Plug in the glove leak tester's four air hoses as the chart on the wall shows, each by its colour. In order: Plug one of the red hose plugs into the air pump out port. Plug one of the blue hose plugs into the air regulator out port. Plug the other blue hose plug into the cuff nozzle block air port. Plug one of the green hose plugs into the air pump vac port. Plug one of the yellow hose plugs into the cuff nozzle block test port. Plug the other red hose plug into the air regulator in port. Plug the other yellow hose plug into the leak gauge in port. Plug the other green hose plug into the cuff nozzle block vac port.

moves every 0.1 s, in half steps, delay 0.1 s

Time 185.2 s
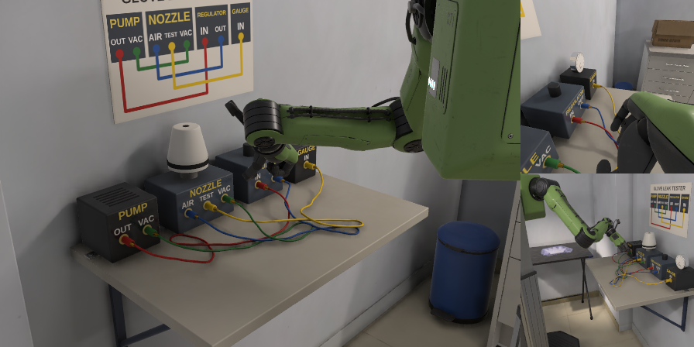C522 R498608523464586537574502567028t516517607i516577608m507543574r490540566e569572497

hold
hold
hold
hold
hold
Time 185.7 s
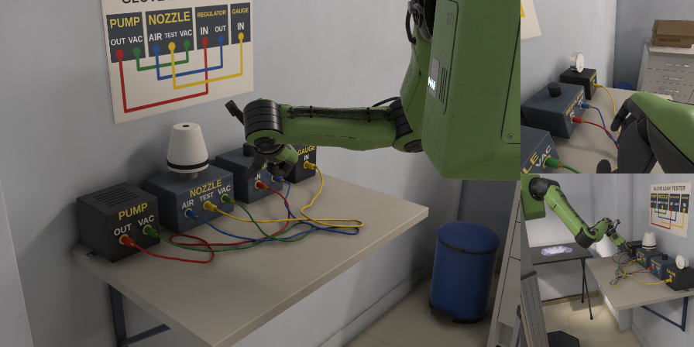C522 R498608523464586537574502567028t516517607i516577608m507543574r490540566e569572496

hold
hold
hold
hold
hold
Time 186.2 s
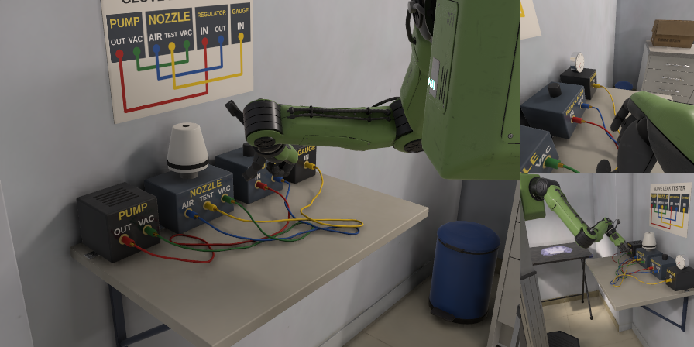C522 R498608523464586537574502567028t516517607i516577608m507543574r490540566e569572496

done
